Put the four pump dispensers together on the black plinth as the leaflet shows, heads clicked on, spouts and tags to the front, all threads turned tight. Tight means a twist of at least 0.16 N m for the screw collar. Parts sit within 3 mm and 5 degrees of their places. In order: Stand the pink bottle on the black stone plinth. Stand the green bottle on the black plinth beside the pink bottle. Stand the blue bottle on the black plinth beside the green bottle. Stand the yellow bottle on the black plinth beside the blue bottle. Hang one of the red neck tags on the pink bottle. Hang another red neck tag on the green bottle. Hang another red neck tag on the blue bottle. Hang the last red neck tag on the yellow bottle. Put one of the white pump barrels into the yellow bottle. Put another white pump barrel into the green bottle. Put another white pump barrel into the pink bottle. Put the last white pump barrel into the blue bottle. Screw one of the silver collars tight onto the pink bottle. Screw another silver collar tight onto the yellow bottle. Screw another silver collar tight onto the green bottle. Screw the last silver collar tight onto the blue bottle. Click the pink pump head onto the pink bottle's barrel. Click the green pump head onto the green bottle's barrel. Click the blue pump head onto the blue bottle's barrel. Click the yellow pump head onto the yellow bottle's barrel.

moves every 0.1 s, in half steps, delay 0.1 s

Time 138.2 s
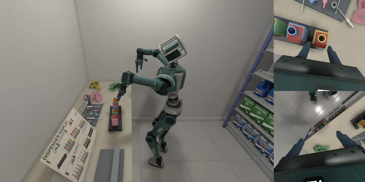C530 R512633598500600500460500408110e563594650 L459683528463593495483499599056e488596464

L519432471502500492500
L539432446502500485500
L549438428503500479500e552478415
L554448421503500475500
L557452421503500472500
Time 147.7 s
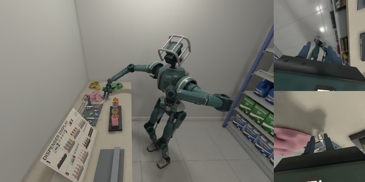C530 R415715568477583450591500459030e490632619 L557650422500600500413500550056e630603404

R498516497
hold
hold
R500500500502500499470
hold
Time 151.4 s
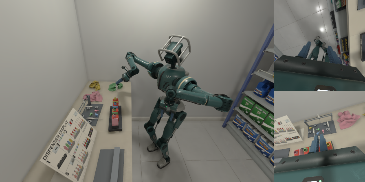C530 R458637519420558488489505599006e485592598 L557650422500600500413500550056e630603404

R482514490502498499500
R492504498
R500500500500500500500
hold
hold
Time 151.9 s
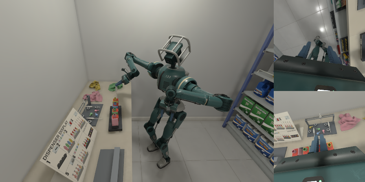C530 R457640516419558489487500599006e483592593 L557650422500600500413500550056e630603404

hold
R491500513
R486502526
R482504535498500501500
R482504535499500503500
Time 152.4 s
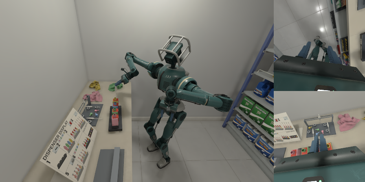C530 R455640519419558489487500599006e484593596 L557650422500600500413500550056e630603404

R484502527
R490504518
R494516509
R498534504e496510498
R500556500e491516489
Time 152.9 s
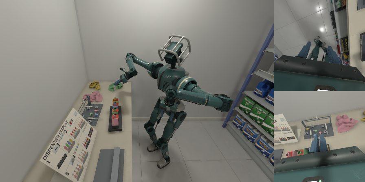C530 R452643525418557489487500599006e485596603 L557650422500600500413500550056e630603404

R500568500e488524489
R500576500
R500574500
R499558498
R500540500
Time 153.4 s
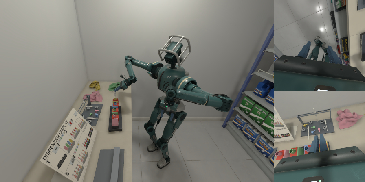C530 R452661525418557489487500599006e482603600 L557650422500600500413500550056e630603404

R500522500
hold
hold
hold
R500510500
R500522500
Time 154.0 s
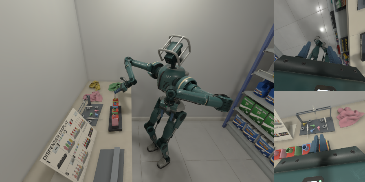C530 R452665525418557489487500599006e481606599 L557650422500600500413500550056e630603404

R500530500e496510493
R500530500e496510490
R500526500e497510488
R500520500500500500516
hold
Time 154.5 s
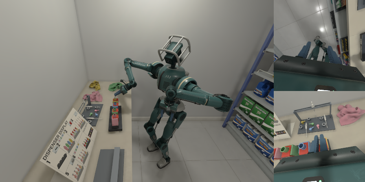C530 R452672525418557489487500599007e480609597 L557650422500600500413500550056e630603404

hold
hold
hold
hold
R508486502
R515470502
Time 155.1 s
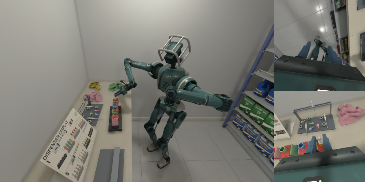C530 R452672525418557489487500599022e480609596 L557650422500600500413500550056e630603404

R523450502
R521438503
R514440503
R506450501e509470511
R502472499
